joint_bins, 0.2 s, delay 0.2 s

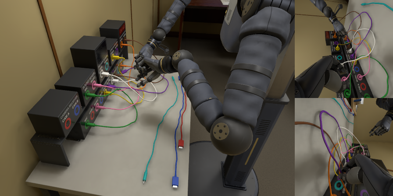R joints 69 54 -119 91 40 15 -37, 529 -202 73, 74 16 -66, -22 98 0, 0, tips 16 39 126, 18 54 126, 7 44 71, -9 40 62, -21 40 56. L joints 13 46 -53 136 -5 -58 -12, 435 123 193, 71 26 -65, -35 94 -1, 15, tips 15 -26 124, 15 -68 125, 6 -43 74, -10 -41 66, -22 -39 60. Torso joints 801. Base. Camera 266 829 673, 15 -78 -61, -98 -18 0

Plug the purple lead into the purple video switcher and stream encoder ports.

132 130 126 132 127 126 130 0 128 128 128 128 128 128 128 128 127 127 128 127 128 129 127 128 128 128 128 128 128 128 39 128 128 128 128 128 128 128 128 128 128 128 128 128 128 128 128 128 128 128
